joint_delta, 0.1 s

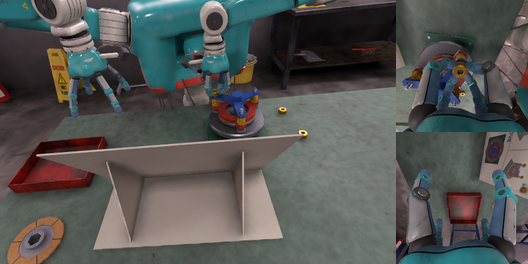R joints 106 97 -85 130 115 -89 116, 324 -338 225, -1 0 -100, 47 -88 -1, 126, tips 0 -73 123, 72 0 123, 0 72 123, -72 0 123. L joints 106 25 -80 113 -76 79 -37, 288 -12 143, -1 1 -100, -82 -58 0, 19, tips 0 17 122, 21 0 122, 0 -15 123, -12 0 122. Torso joints 402. Base. Camera 854 -246 490, -74 21 -64, 34 94 -9

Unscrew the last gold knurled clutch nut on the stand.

R498499499497499501496500 L518500483489507477778485t500472480i461500470m500538467r536500467 B500500500
